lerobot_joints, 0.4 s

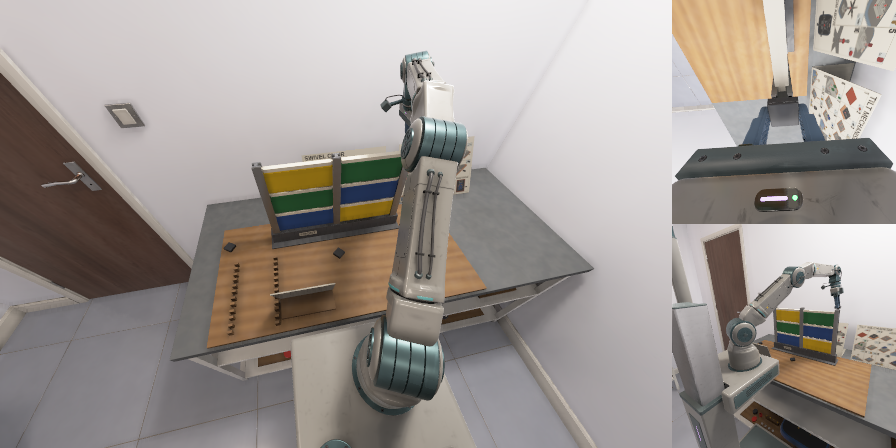R joints 24 47 10 44 -19 86 -107, 673 -271 449, 0 -21 -98, 100 1 0, 37. Torso joints 607. Base. Head -11 49. Camera 0 135 855, 64 -13 -76, -20 -98 0
{"j1.pos": 24.1, "j2.pos": 46.9, "j3.pos": 10.1, "j4.pos": 43.5, "j5.pos": -18.7, "j6.pos": 86.4, "j7.pos": -107.3, "grip.pos": 34, "t1.pos": 606.8, "forward.pos": 0.0, "left.pos": 0.0, "turn_left.pos": 0.0, "pan.pos": -11.4, "tilt.pos": 49.2}

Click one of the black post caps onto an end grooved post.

{"j1.pos": 24.3, "j2.pos": 46.3, "j3.pos": 10.0, "j4.pos": 47.2, "j5.pos": -18.7, "j6.pos": 83.4, "j7.pos": -106.5, "grip.pos": 25, "t1.pos": 606.8, "forward.pos": 0.0, "left.pos": 0.0, "turn_left.pos": 0.0, "pan.pos": -11.3, "tilt.pos": 49.2}
